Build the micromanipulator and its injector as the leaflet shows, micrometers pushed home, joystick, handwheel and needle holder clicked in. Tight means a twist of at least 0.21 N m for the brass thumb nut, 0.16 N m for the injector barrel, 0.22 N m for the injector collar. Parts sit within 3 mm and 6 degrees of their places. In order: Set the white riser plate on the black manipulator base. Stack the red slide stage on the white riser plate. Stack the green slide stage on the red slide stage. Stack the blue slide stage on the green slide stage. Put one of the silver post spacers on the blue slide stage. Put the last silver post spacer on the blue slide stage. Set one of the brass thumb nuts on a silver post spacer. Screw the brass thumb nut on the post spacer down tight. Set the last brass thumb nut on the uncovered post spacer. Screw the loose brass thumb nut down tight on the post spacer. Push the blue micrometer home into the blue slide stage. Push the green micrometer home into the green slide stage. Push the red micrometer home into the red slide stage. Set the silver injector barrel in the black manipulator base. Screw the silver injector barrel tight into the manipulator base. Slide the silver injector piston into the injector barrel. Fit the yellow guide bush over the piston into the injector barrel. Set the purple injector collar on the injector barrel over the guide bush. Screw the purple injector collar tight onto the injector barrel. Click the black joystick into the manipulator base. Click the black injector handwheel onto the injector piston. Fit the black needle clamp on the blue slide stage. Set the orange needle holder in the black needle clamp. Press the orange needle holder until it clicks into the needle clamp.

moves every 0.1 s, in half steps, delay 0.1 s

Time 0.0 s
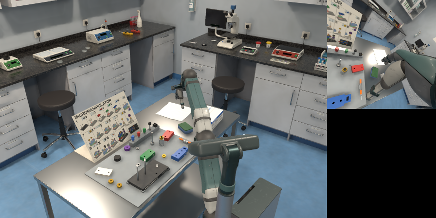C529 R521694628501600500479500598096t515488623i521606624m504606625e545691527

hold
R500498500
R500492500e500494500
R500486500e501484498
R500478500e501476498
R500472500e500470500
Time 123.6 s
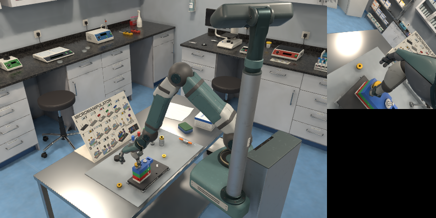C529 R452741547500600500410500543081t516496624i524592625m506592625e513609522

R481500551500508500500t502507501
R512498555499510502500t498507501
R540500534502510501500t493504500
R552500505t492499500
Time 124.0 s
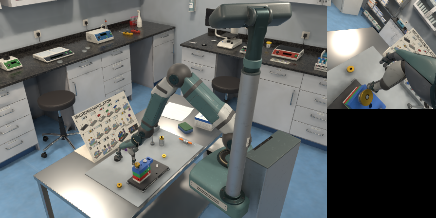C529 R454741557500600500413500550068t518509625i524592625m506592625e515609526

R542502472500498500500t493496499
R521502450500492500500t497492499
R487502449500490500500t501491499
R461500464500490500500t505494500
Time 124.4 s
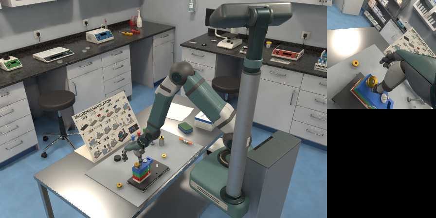C529 R456741548500600500411500545079t509498623i524592625m506592625e515607523

R450500496t507499501
R453500528500502500500t506503501
R481500551500508500500t501505501
R512500555500510500500t496507501
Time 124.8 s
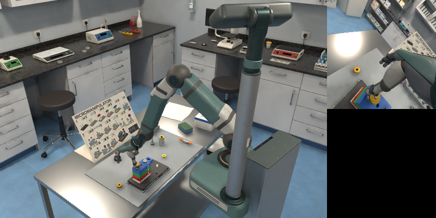C529 R450741554500600500412500547077t529499624i524592625m506592625e513610524

R538500533502508501500t489507501
R552502505500504500500t486501500
R543502470500498500500t490496499
R520502448500492500500t495493499
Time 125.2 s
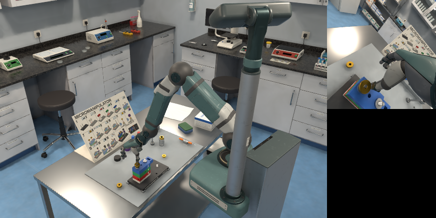C529 R458741553500600500413500549070t509506624i524592625m506592625e516608526

R485502448500488500500t499493499
R459500463500488500500t505494500
R450500496t507499501
R452498527499502502500t508505501
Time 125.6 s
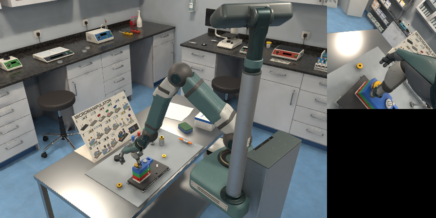C529 R452741547501600500410500543083t514494623i524592625m506592625e513609522

R478500552499508502500t502508501
R511500557500510500500t497509501
R540500534500508500500t492506500
R552500505500504500500t491500499
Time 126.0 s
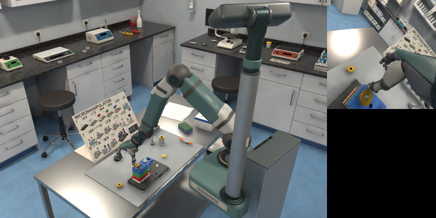C529 R453741557500600500413500549070t519507625i524592625m506592625e514610526

R540502471502498501500t493497499
R523502451500492500500t496493500
R510502461t501492500
Rt506493500
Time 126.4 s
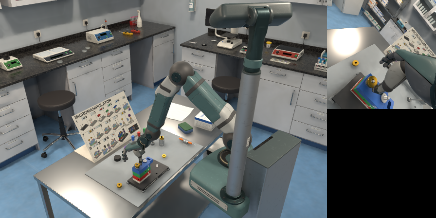C529 R458741550500600500412500547074t508503624i524592625m506592625e515607524

Rt507497500
Rt504500500
hold
hold
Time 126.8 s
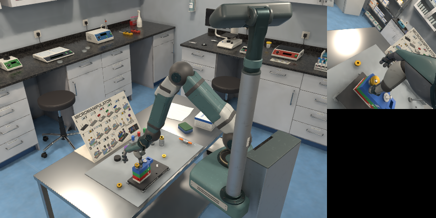C529 R458741550500600500412500547076t515501624i524592625m506592625e515607524

R484500480500494500500t500501501
R467498464500490500500
R451498482500492500500
R450500516500498500500
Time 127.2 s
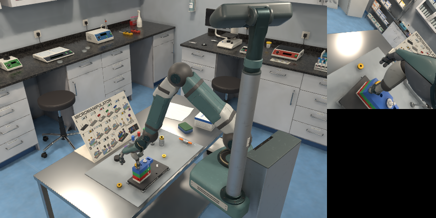C529 R452741546500600500409500542076t515501625i524592625m506592625e513608522

R486502559500510500500
R528500583499518502500
R558500553500516500500t495499499
R560500497500504500500t493495499
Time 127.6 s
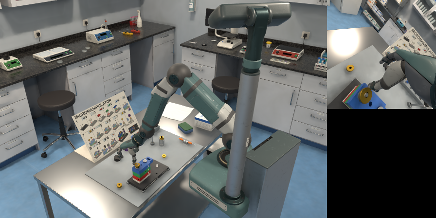C529 R457741558500600499414501551074t516503625i524592625m506592625e515609527

R518500442502490501500t498498499
R472500417502480501500
R446502449500484500500t503501500
R443500502500496500500t506504501
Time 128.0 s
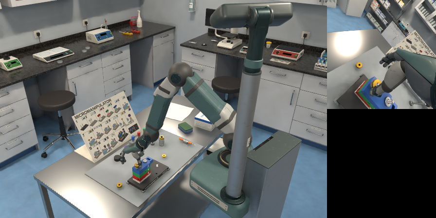C529 R451741546500600501409500542077t515500624i524592625m506592625e513608522

R482500558498510499500t503503501
R527498585500520500500t501501500
R558500553500516500500t495500500
R560502497500504500500t492495499
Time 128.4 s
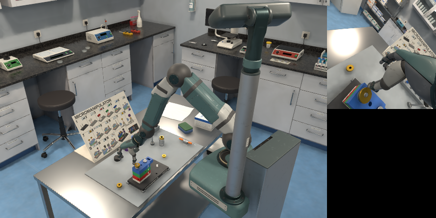C529 R455742558500600500414500551073t517504625i524592625m506592625e515609527

R518500442500490500500t497497500
R472500417500480500500t499499500
R446500449500484500500t503501500
R443500502500496500500t507506501
